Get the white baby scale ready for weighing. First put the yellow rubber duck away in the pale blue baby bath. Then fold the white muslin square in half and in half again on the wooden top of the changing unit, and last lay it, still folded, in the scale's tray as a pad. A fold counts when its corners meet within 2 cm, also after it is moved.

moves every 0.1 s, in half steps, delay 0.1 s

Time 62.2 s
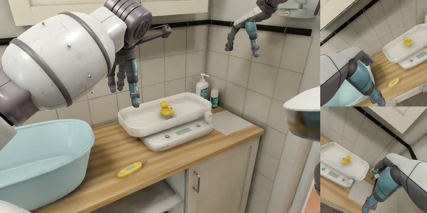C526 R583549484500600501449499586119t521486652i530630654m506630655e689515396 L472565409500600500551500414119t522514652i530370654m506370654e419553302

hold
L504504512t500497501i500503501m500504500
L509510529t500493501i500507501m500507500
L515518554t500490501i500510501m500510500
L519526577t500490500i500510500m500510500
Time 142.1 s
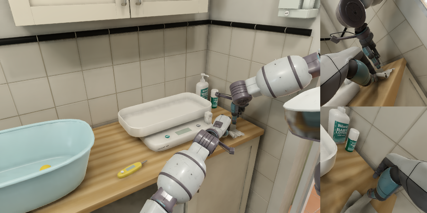C526 R596644509503599514553486584024t521527653i522589655m509554593e668540427 L577649483538571560467571437000t521450654i525431656m509444579e478661349

R496516501
R496524501
R497526501
R500520500
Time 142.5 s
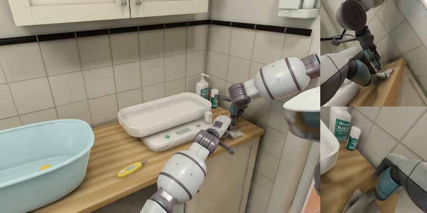C526 R595648510503599514553486584024t521527653i522589655m509554593e667541428 L577649483538571560467571437000t521450654i525431656m509444579e478662349

R503514499
R500510500
R498510506
R494510511
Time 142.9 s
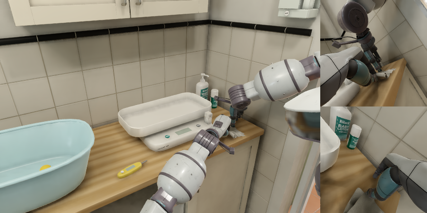C526 R595648510502599514553487584023t521528653i522589655m509554593e666542428 L577649483538571560467571438000t521450654i525431656m509444579e478661349

R493510513t501499500 L501504504
R492510512 L500504506
R491510514 L499502508
R491510514t503498501 L497502508
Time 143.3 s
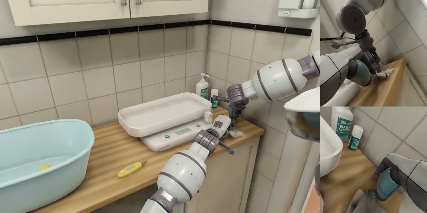C526 R594648512502599514552487584023t519528653i522589655m509554593e664542429 L577649483538571560467571438000t521450654i525431656m509444579e478661350

R492510512 L498504506
Rt504498501 L499504504
R498510506
Rt505498501
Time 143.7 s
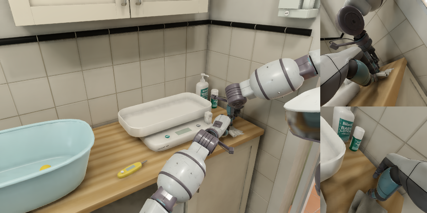C526 R593648513502599514552487584023t520528653i522589655m509554593e663542430 L576649484538571560467571438000t521450654i525431656m509444579e478661350

hold
R499510502
hold
R499506502t504498501
R499492502
R498472499t503497500
R497446497t500499500 L499500502
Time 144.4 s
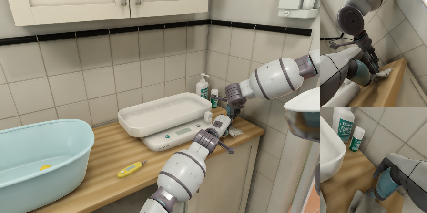C526 R592647514502599514552487584025t524526654i522589655m509554593e663541429 L576650484538571560467571437000t521450654i525431656m509444579e478661350

R499428491t498501499
R500420481500502500500t497502500
R504422472498504499500
R508420458497506501500 L502492501495502502500
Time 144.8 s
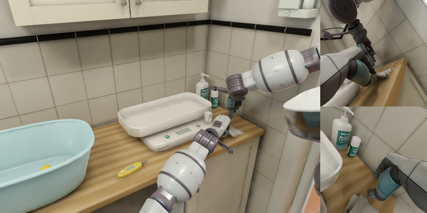C526 R592633511502599514553487584024t522527654i522589655m509554593e667535425 L576649484538571560467571438000t521450654i525431656m509444579e478661350

R511418445496508501500 L501484503489506507500
R516418436495510502500 L501468503483510513500
R518424430495512502500 L499462502477514517500
R527434425493514502500 L499456502472518520500
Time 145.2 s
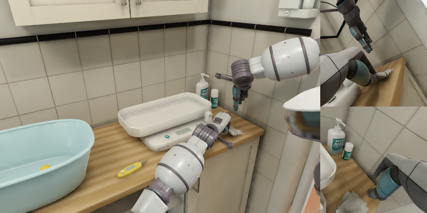C526 R595616499501599512558489581024t522527654i522589655m509554593e676529417 L576645484536578552459563434000t521450654i525431656m509444579e472645358

R533444418493516502500 L499456502469518521500
R540456412491518501500 L499454504470518523500
R545468410491520501500 L499454502472518524500
R547478409491520501500 L497454501475518523500
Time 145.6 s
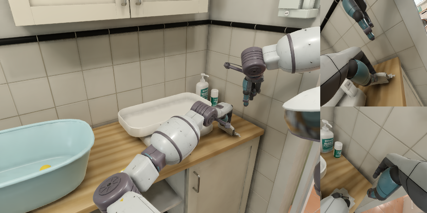C526 R602605482500600508567494574024t521528654i522589655m509554593e686527408 L576637484528591531443541429000t521450654i525431656m509444579e469619370

R549486409491522501500 L497456503475518523500
R549488411489522500500 L499456504475518523500
R548492417490520499500e533482456 L499456504475516523500
R539494433492516499500e515458452 L499466502481514519500
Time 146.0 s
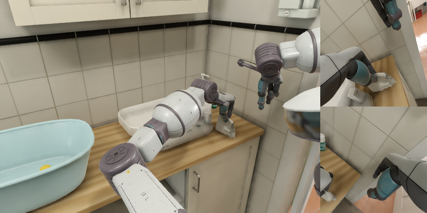C526 R612602463499600503577498563023t521528654i522589655m509554593e696528400 L575628484515598511429519432000t521450654i525431656m509444579e476603378

R526492452494512500500e503452456 L498474499486510514500
R513496475e498472476
R505500493e496488492 L497496501
Re496496501
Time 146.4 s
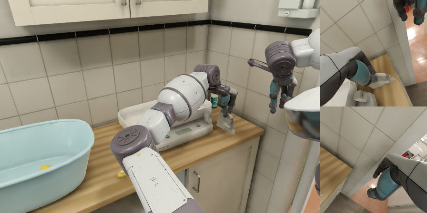C526 R617601454499600501581500558023t521528654i522589655m509554593e697522394 L574624483508600502424507435000t521450654i525431656m509444579e481597381

hold
R501498498 L500500500
hold
hold
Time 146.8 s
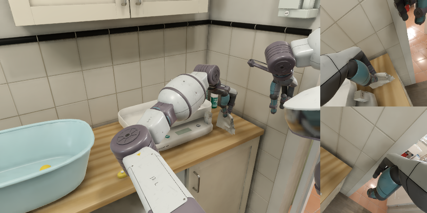C526 R617601454500600500581500558023t521528654i522589655m509554593e697521394 L574624483508600502424507435000t521450654i525431656m509444579e481597381

L499500497
hold
hold
R500500500
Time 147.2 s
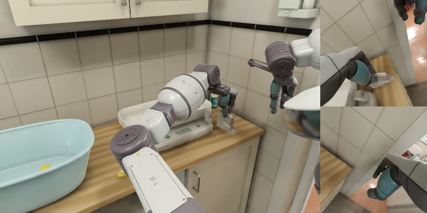C526 R617601454500600500581500558023t521528654i522589655m509554593e697521394 L574624483508600502424507435000t521450654i525431656m509444579e480597381

hold
hold
hold
hold
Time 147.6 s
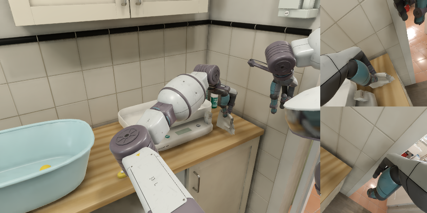C526 R617601454500600500581500558023t521528654i522589655m509554593e697521394 L574624483508600502424507435000t521450654i525431656m509444579e480597381

hold
L501500503
L503506516497504501500e514478509
L505512527497508503500e526462516
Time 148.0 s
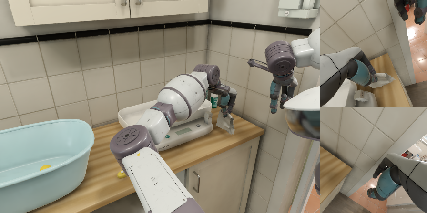C526 R617601454500600500581500558023t521528654i522589655m509554593e697522394 L574624484507600502423507436000t521450654i525431656m509444579e481595382

L515520531497506503500e531460515
R500500500500502500500 L525528524499502504500e534470517
L529532519499498504500e534472517
L532532518497498503500e539474516
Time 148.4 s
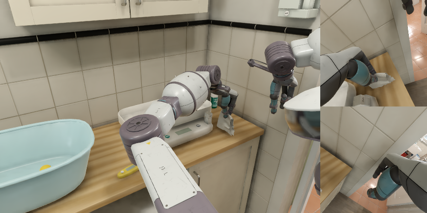C526 R617601454500600500582500557023t521528654i522589655m509554593e697521394 L578630489505600499422503438000t521450653i525431656m509444579e488588385

L532532518497498503500e541488515
L534536517499498504500e540504512
L534538517499498504500e544512514
L532538518499498504500e545514512
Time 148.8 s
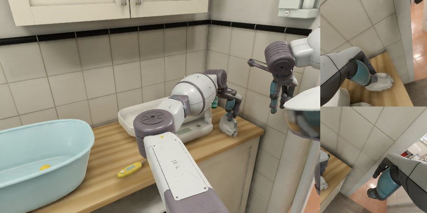C526 R617601454500600500582500557023t521528654i522589655m509554593e697521394 L585637493502600497423500437000t521450653i525431656m509444579e497588388

L533536516499500504500e548512513
L533534516499500504500e547508510
L533532516499498504500
L532530518499498504500
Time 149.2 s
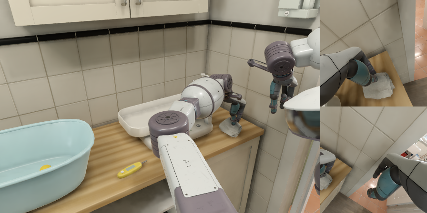C526 R617601454500600500582500557023t521528654i522589655m509554593e697521394 L591644496500600495423497436000t521450653i525431656m509444579e508590390

L529524514
L523520512499500502500
L513510507499498502500
hold
